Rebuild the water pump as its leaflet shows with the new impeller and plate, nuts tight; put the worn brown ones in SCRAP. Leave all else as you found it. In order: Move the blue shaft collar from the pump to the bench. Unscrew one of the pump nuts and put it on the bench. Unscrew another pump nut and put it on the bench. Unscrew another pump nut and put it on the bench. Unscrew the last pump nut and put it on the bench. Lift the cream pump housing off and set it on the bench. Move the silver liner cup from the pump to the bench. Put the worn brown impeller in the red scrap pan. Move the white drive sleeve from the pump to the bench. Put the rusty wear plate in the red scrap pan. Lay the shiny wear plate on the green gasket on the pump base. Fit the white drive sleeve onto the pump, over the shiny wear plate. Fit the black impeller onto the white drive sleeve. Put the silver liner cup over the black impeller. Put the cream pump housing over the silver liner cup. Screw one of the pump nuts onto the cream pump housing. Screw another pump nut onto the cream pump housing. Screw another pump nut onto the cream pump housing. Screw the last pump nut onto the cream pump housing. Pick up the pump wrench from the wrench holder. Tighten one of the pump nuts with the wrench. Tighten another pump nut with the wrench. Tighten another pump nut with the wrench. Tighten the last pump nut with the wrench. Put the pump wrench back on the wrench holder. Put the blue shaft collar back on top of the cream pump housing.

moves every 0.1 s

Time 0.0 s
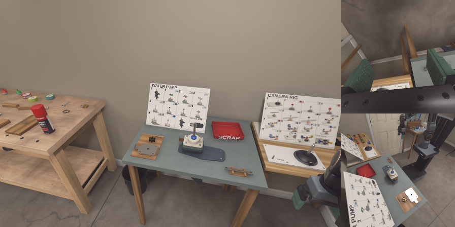C533 R611629313500600500404500528094e560543257 E517534

R500500500500500500460
R494497501495493499460
R485493501488482498460
R477489502483472497500
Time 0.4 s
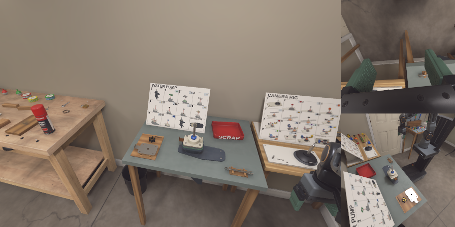C533 R607627313503599489401504512083e560543257 E517534

R473487503480467497464
R472486503478466495500
R473486504478465493500
R474486504479465492500
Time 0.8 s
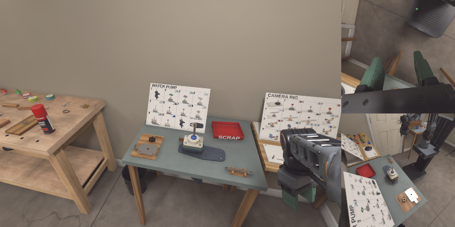C533 R596621315523591465409508460052e556543260 E517534

R474485505481466490500
R474485506482466487500
R474485507483466485500
R475484508484466484500
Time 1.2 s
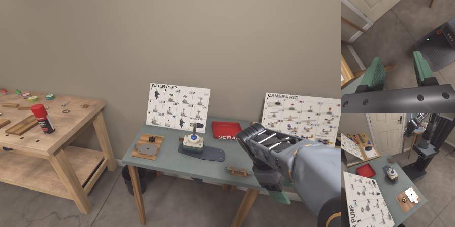C533 R585615317558573464441507419052e551543260 E517534

R475484508486466483500
R477485508488468483500
R480487508490472485500
R487492506493482490500
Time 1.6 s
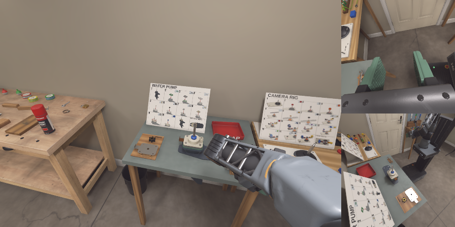C533 R576608321584552485482501402052e547542256 E517534

R494497503497492496500
hold
hold
hold
B500500503
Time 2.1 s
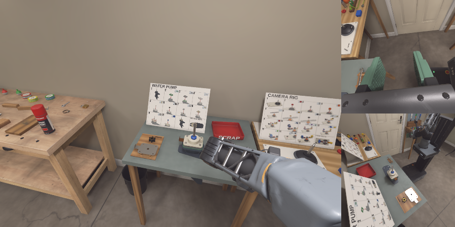C533 R575608321586550487485500401052e547542256 E517534

B500500510
B500500521
B500500532
B500500542
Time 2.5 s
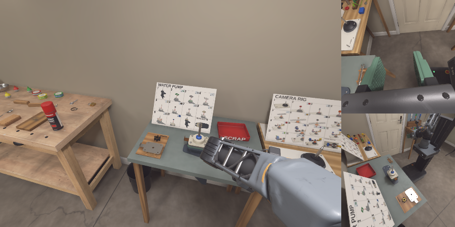C533 R575608321586550487485500401052e547542256 E517534

R499500500 B500500551
B500500559
B500500566
B500500572
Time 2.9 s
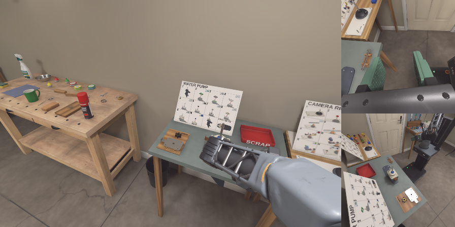C533 R575608321586550487485500401052e547542256 E517534

B500500577
B500500581
B500500583
B500500584
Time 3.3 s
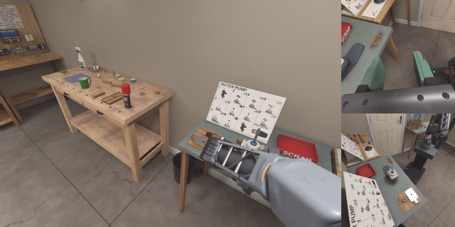C533 R575608321586550487485500401052e547542256 E517534

B500500583
B500500582
B500500579
B500500574
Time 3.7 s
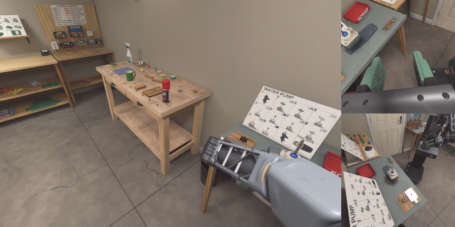C533 R575608321586550487485500401052e547542256 E517534

B500500568
B500500561
B500500553
B500500544
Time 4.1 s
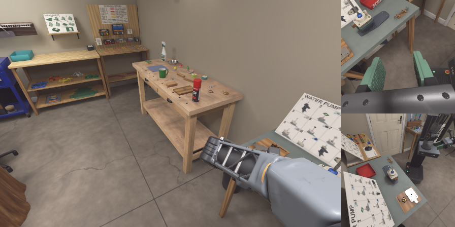C533 R575608321586550487485500401052e547542256 E517534

B500500534
B500500523
R501500500 B500500513
B502500504
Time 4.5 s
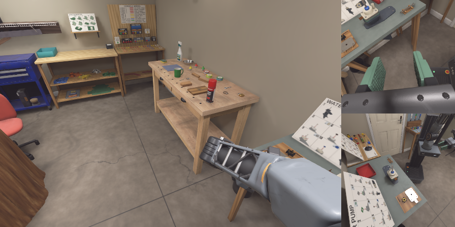C533 R575608321586550487485500401052e547542256 E517534

B508500500
B517500499
B527500499
R501500501 B536500500
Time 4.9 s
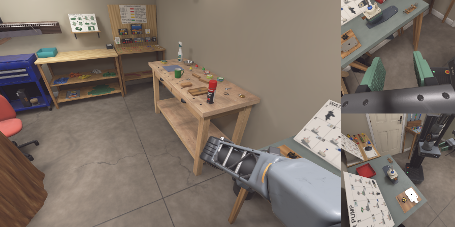C533 R575608321586550487485500401052e547542256 E517534

B545500500
B553500500
B559500500
B564500500
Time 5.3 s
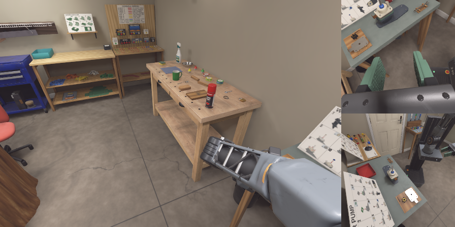C533 R575608321586550487485500401052e547542256 E517534

B568500500
B571500500
B572500500
B572500500
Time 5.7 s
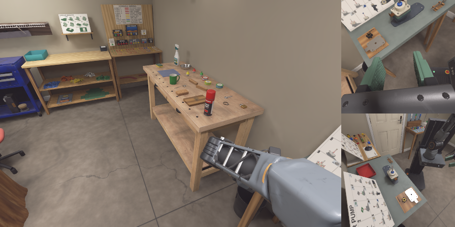C533 R575608321586550487485500401052e547542256 E517534

B569500500
B566500500
B561500500
B556500500
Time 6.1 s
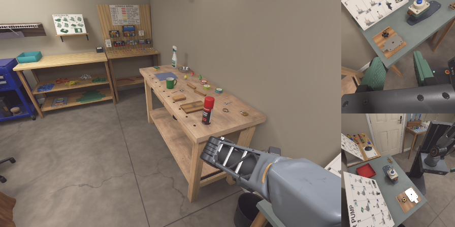C533 R575608321586550487485500401052e547542256 E517534

B548500500
B540500500
B531500500
B522500500
